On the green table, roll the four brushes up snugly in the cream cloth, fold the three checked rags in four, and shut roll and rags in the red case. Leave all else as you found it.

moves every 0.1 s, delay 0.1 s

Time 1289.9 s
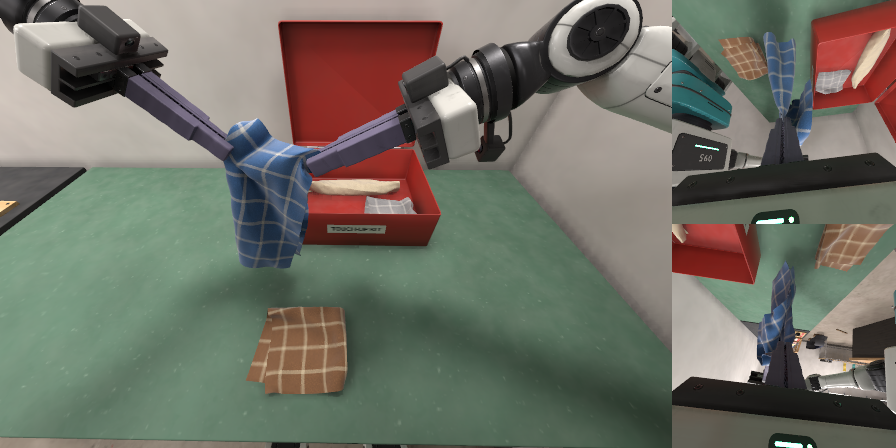C546 R493542318413549505495502400002e616529280 L466541324574566489511505599002e380514268 E500546

R509484504501501489500 L512500500501497493500e494514498
R509484504501501489500 L512500500501497493500
R509484504502500489500 L512500501501498493500
R510484504502500489500 L512500501501499493500
R510484504501501489500e487475501 L512501501502498493500e497513499
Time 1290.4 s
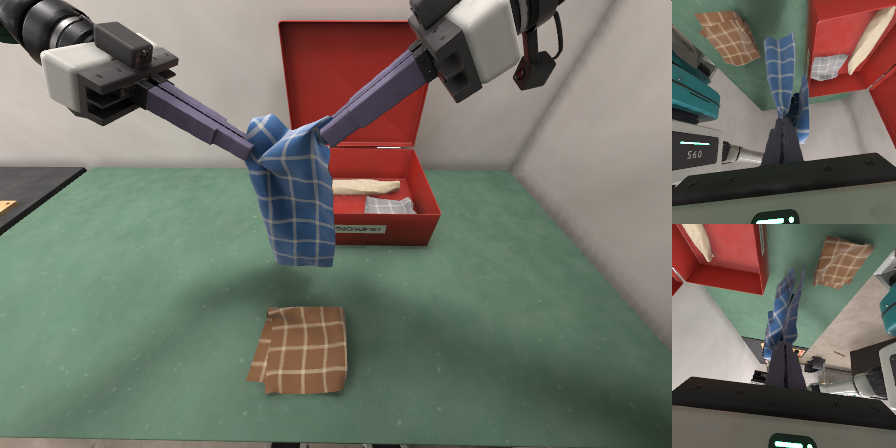C546 R498533321425566507495506400002e611517282 L472540324583556493507502600002e377519267 E500546

R509484504501501489500e486475500 L512500501502498493500e496514499
R506484504502501489500 L511499501500498494500e498512501
R504485503502501489500 L512499501500499495500e500509503
R503485503501501489500 L512500500500500495500e502508505
R502485503501501489500 L512500500500500495500e502509505
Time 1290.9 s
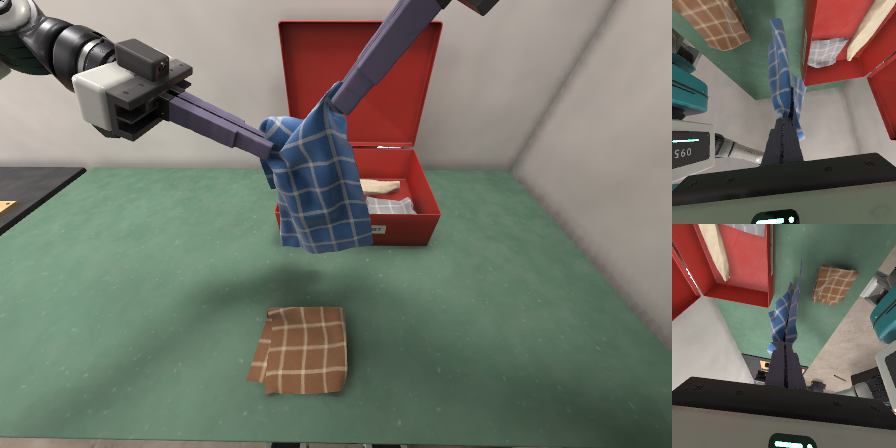C546 R502524322441580510495509400002e602504283 L479540325589546496504499600002e376526267 E500546

R502486503502501489500 L512499501500500494500e502510505
R502485503502502489500 L512499501500500494500e501509503
R502485503502502489500 L512499500499500495500e501509503
R502485503502501489500 L512498500500500495500e502509504
R503485503502501489500 L513499500500500495500e502510504
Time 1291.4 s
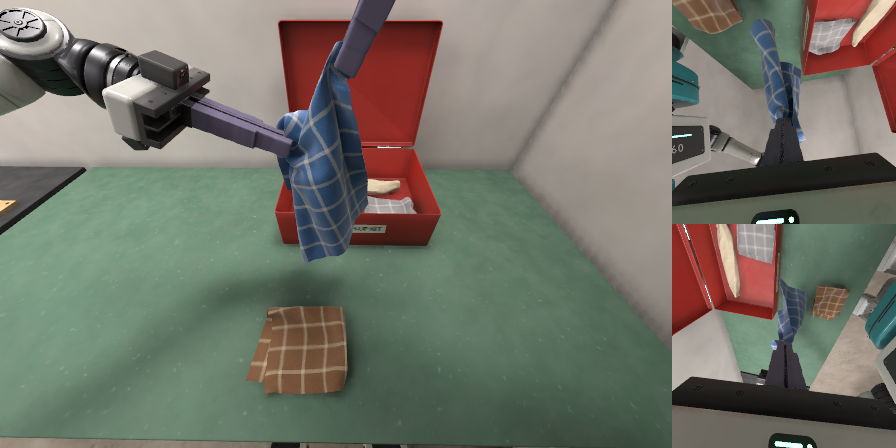C546 R503516324459590513495512401002e589492283 L486539325593537496504500600002e377530270 E500546

R503485502501501490500 L512500501500500495500e502511504
R502490501501501494500 L507500501e501506502
L501501500500500499500e499503499
hold
hold
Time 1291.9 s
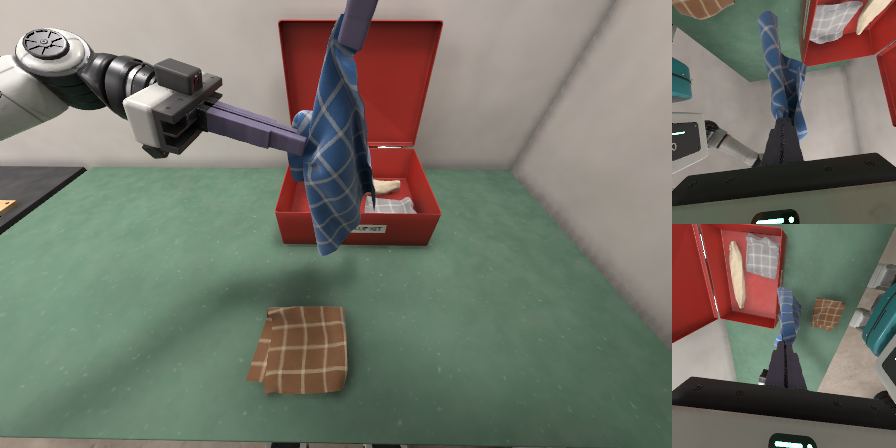C546 R504511325470594515496514401002e579486281 L490538325595530496505499600002e378534272 E500546

hold
hold
hold
L499502501499500501511
L498503501499500501524e501503502
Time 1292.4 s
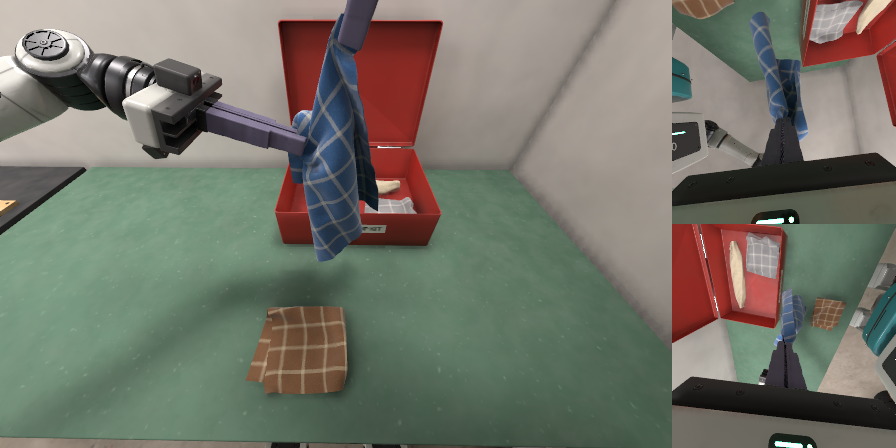C546 R504511325470594515496514401002e579486281 L490538325595530496505499600002e378534272 E500546

R500499501 Le500504500
L497502500500500502525e500506501
R499499500 L490501500e498506498
L484497501500499500503e495505494
Re498501501 L481496500e494505492
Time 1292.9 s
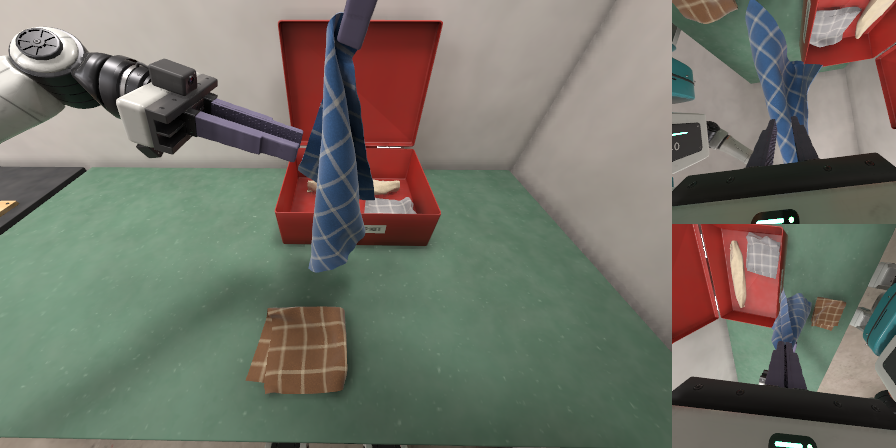C546 R503511325470594515495514401002e579486281 L487539325595532496504500600029e378537272 E500546

R500500500500499500500 L482496500500500500500
R501500500501496500500 L482496500
R502500500502493499500 L483498500
R502500500502492498500 L486505500
R501500500502492498500 L488513499500500499503
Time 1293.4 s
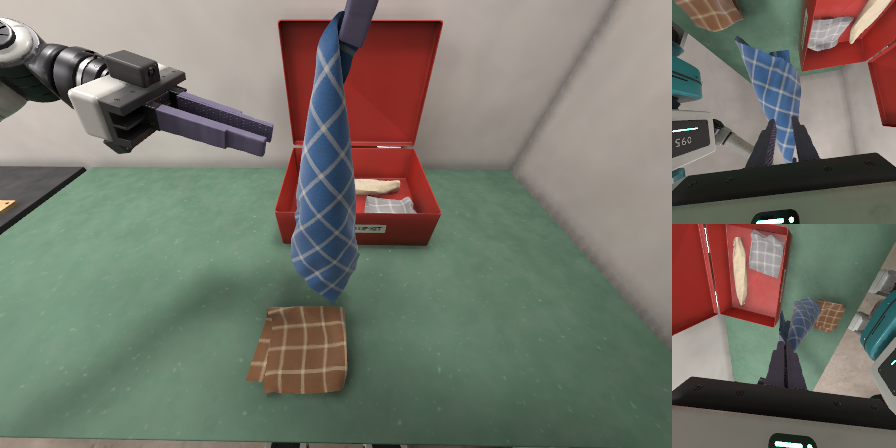C546 R504511325470594515503516401002e579486282 L477537325595531496504500600029e375538267 E500546

R501500500502492498500 L489517499500499498500
R501500500503491498500 L490517499500499498504
R501500500503491498500 L490517499500499498500
R502500500502492497500e499497499 L490517499500499498500
R502500500502492497500 L490517499500499498500
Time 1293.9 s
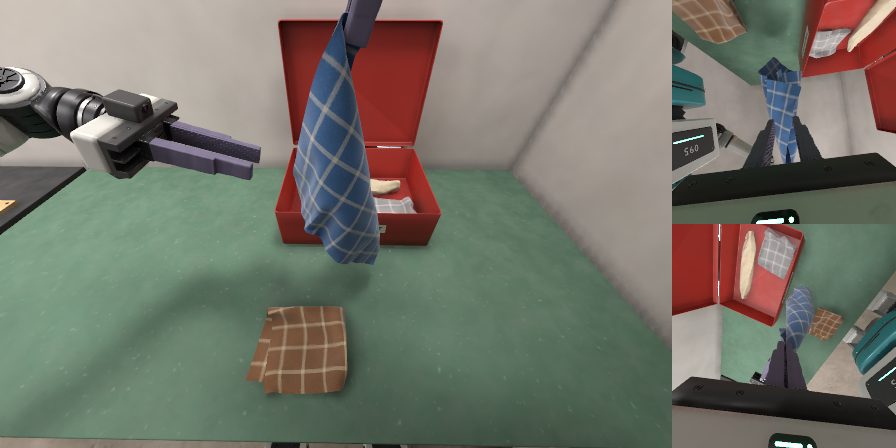C546 R505511325471595514519520404002e579487283 L471546325596528498502500600033e372542262 E500546

R501500500503492498500 L490517499
R501500500503491498500 L490517499500499499500
R502500500502491498500 L490517499500499498503
R502500499502492498500 L494517499
R501500500503492498500 L498516499499500498500
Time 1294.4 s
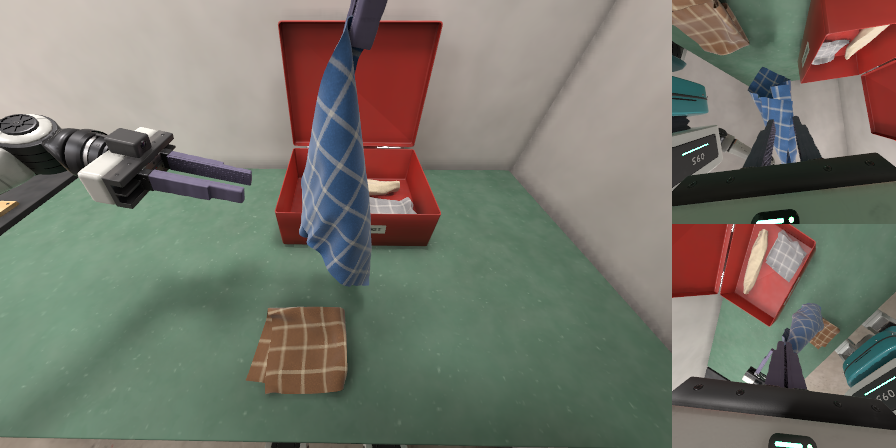C546 R506511325473595514535523409002e578487283 L466556324597525500501500600033e370545256 E500546

R502500500503491498500 L500516499
R501500500502491498500 L500516499500499499500e500511496
R501500500502492498500 L500516499500499498500e501514497
R501500500502492497500 L500516499500500498500e501513497
R502500500503492497500 L500515499500500498500e501513496
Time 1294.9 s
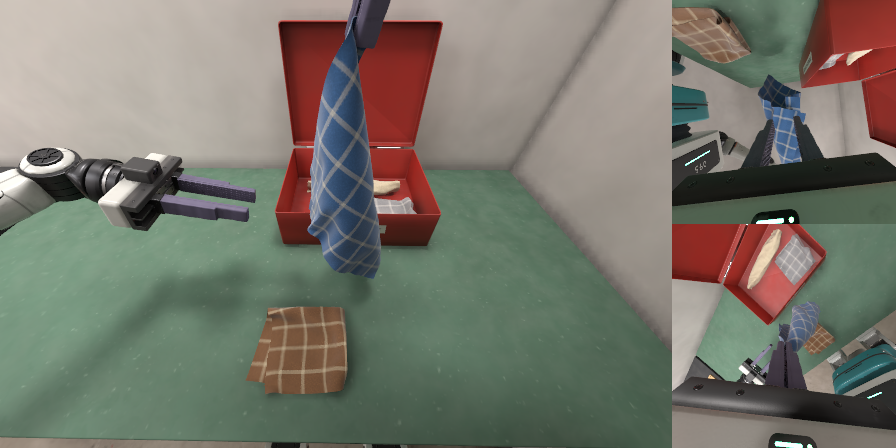C546 R506511325474596514550525417002e578488283 L466565324598521500500501600036e370550255 E500546

R502499500503492498500 L500516499e502514497
R502499500502492498500 L500516499500499499500e502514496
R501500500502492498500 L500515499500499498500e502513496
R500501500501495499500 L500509499
hold
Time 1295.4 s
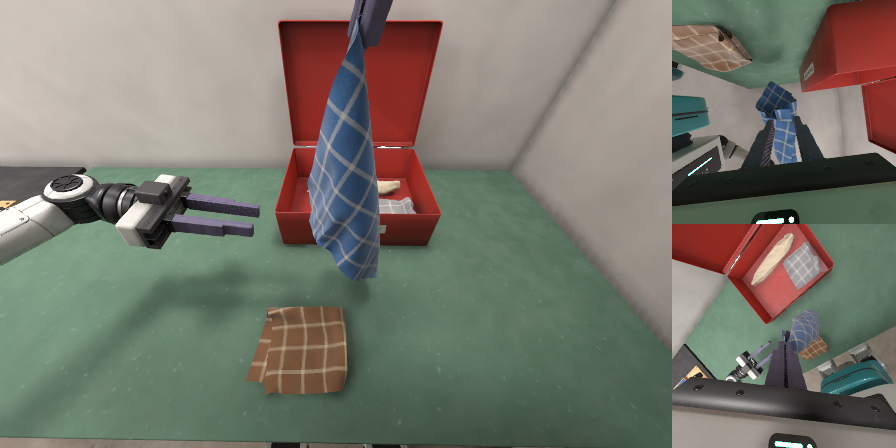C546 R507511325476596515563527427002e577488284 L466573323598518501499501600036e371558253 E500546

R501500500
hold
hold
hold
hold
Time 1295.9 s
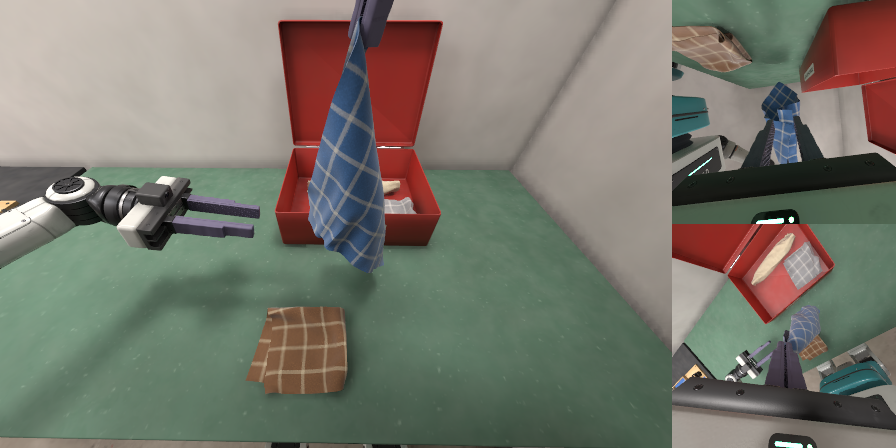C546 R507511325476596514563526427002e577488284 L466573323598518501499501600036e371558253 E500546

hold
hold
hold
hold
hold
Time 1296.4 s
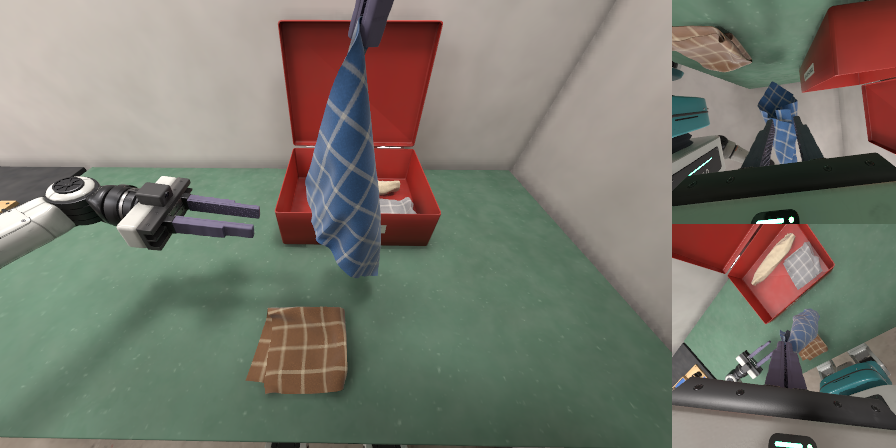C546 R507511325476596514563526427002e577488284 L466573323598518501499501600036e371558253 E500546

hold
hold
hold
hold
hold
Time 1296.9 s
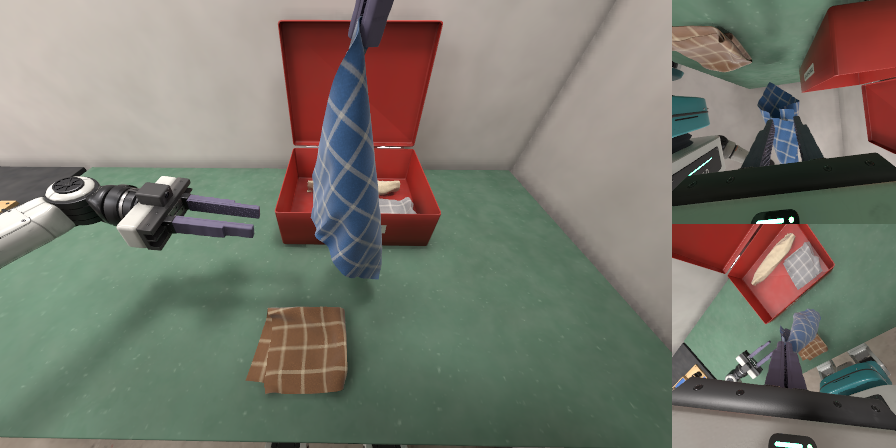C546 R507511325476596514563526427002e577488284 L466573323598518501499501600036e371558253 E500546

hold
hold
hold
hold
hold
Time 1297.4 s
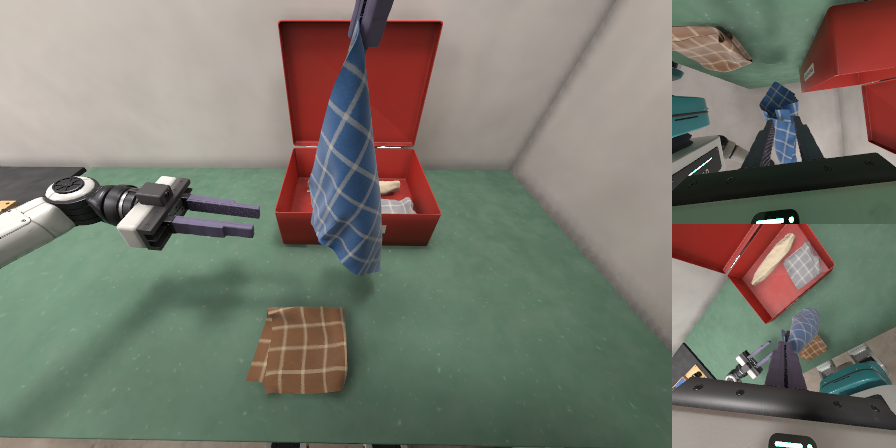C546 R507511325476596514563526427002e577488284 L466573323598518501499501600036e371558253 E500546

hold
hold
hold
hold
hold
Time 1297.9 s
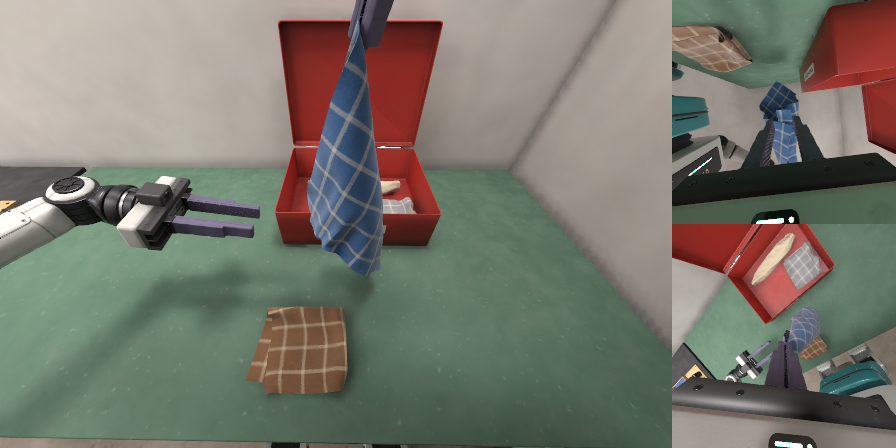C546 R507511325476596514563526427002e577488284 L466573323598518501499501600036e371558253 E500546

hold
hold
hold
hold
hold
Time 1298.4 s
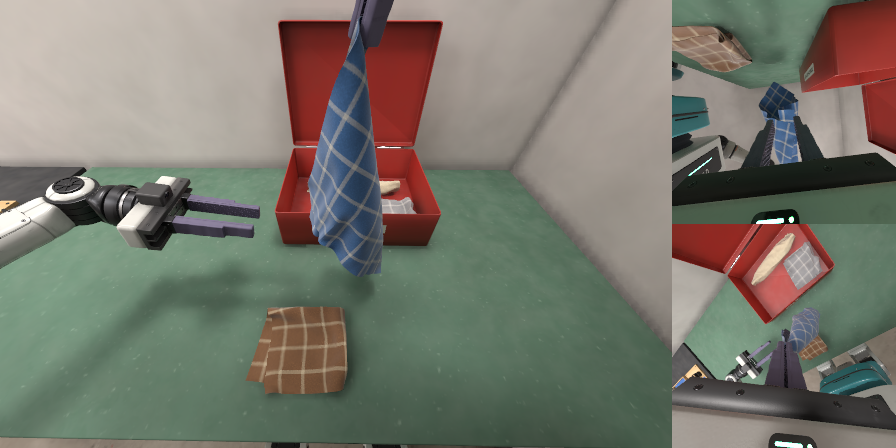C546 R507511325476596514563526427002e577488284 L466573323598518501499501600036e371558253 E500546

hold
hold
hold
hold
hold
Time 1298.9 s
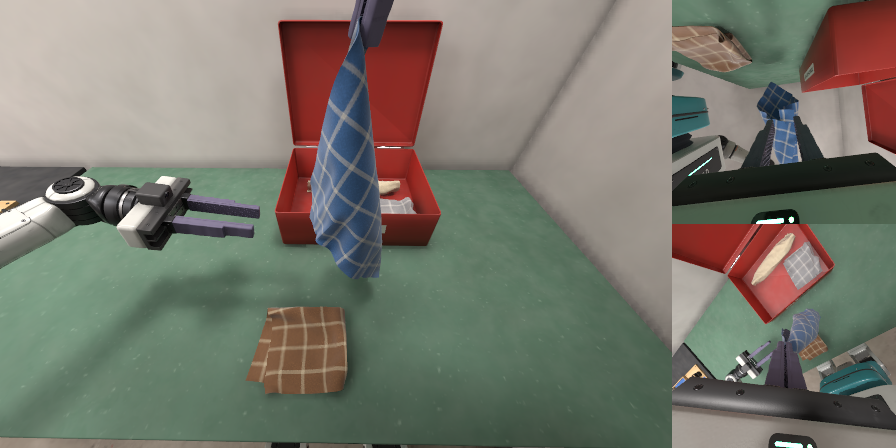C546 R507511325476596514563526427002e577488284 L466573323598518501499501600036e371558253 E500546

hold
hold
hold
hold
hold
